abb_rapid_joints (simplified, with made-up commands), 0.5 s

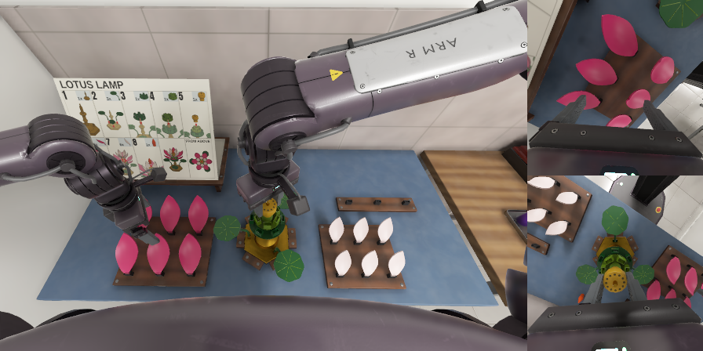R joints 119 16 -103 120 -72 22 160, 344 -8 210, 0 0 -100, -56 83 0, 39. L joints 124 74 -133 131 -76 0 83, 344 298 119, 1 0 -100, -87 -49 0, 104. Torso joints 718. Base. Head 0 54. Camera 128 2 627, 58 0 -81, 0 -100 0
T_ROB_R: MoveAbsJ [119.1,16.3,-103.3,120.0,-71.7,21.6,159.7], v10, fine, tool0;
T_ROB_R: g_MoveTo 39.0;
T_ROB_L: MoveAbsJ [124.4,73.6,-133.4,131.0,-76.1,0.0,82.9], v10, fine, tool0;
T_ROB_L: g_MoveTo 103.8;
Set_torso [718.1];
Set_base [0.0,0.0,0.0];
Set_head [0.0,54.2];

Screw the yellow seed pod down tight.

T_ROB_R: MoveAbsJ [119.2,16.2,-103.5,119.9,-71.5,21.7,164.3], v10, fine, tool0;
T_ROB_R: g_MoveTo 52.0;
Set_head [0.1,54.2];
